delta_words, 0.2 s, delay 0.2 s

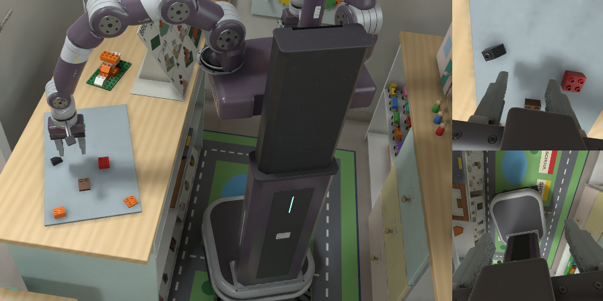R 297 1106 1478, 0 100 0, 98 0 18, 94. L -379 1205 1037, 0 100 1, 98 0 18, 51. Base. Camera 2065, 5 75 66, 100 -6 0

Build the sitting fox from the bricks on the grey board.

R right 0 tipaway 0 L left 10 down 8 near 106 tipnear 1 ccw 7 B500500500
